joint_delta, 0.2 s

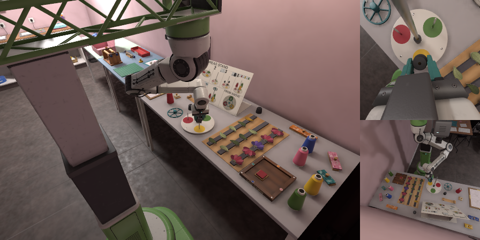R joints -115 66 128 134 -21 -84 -93, 529 203 108, 22 36 -91, 86 -50 0, 37. Torso joints 595. Base. Camera -71 -559 851, 41 68 -61, 82 -57 -8

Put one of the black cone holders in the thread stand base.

R500489518477519518499490 B500500500
